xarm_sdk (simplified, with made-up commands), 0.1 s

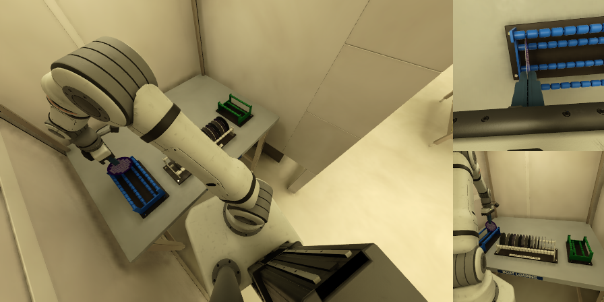R 473 388 130, 0 0 -100, -94 -34 0, 0. Camera -14 118 682, 48 -25 -84, -46 -89 0
arm.set_servo_cartesian([473.0, 387.9, 129.6, 179.8, 0.1, -70.3])
arm.set_gripper_position(0)

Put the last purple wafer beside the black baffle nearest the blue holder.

arm.set_servo_cartesian([472.2, 388.1, 180.3, 179.8, 0.1, -70.2])
